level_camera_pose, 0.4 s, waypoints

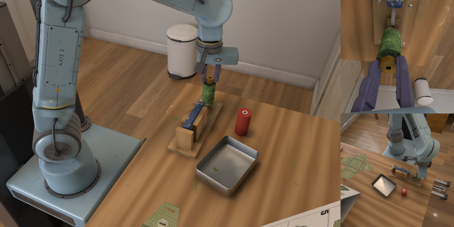R 94 479 679, -1 100 -1, -100 -1 9, 23. Camera 1419, -1 67 74, 100 1 0
R524620420499600499400499509023

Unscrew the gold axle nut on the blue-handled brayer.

R524620417499600500424499435000
